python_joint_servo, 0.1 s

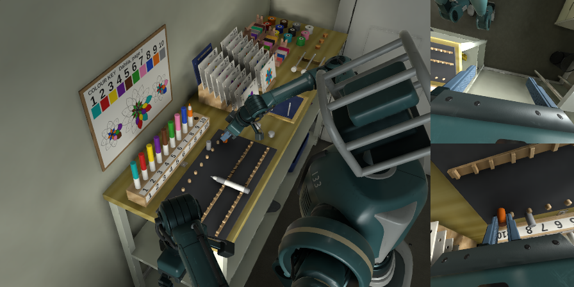R joints 81 63 -99 111 -127 58 -119, 513 -287 31, 51 0 -86, 0 100 0, 18. L joints 9 111 14 126 121 -95 39, 295 343 259, 0 0 -100, 0 100 0, 110. Torso joints 345. Base. Camera 61 661 1022, 33 -63 -70, -88 -47 0
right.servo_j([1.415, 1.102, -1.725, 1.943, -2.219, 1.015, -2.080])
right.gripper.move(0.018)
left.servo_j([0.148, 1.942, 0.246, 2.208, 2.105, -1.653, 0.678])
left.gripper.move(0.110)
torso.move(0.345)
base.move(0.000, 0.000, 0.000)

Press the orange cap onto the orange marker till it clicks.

right.servo_j([1.414, 1.101, -1.725, 1.941, -2.218, 1.013, -2.081])
right.gripper.move(0.000)
left.servo_j([0.146, 1.944, 0.247, 2.207, 2.105, -1.652, 0.678])
